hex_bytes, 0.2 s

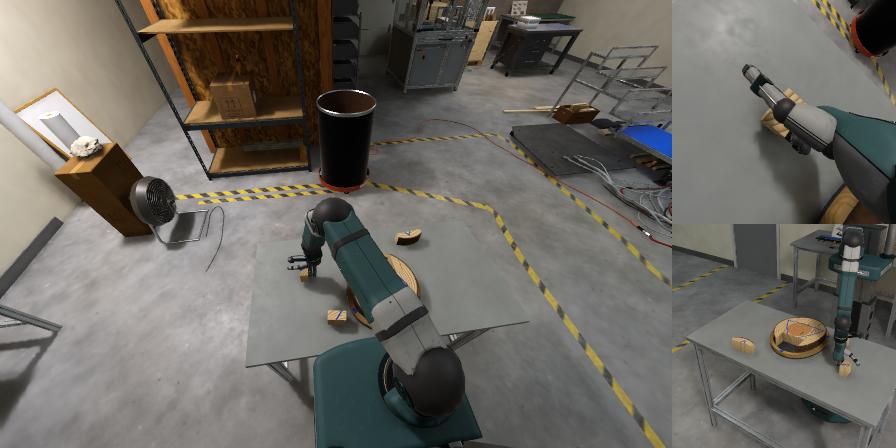R -104 936 469, 3 80 -60, -3 60 80, 0, tips 113 55 55, 22 52 76, 5 52 79. Base. Camera 976, 0 76 65, 100 0 0

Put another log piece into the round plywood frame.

802820826800800800FFF800800800800800800800800800800800800
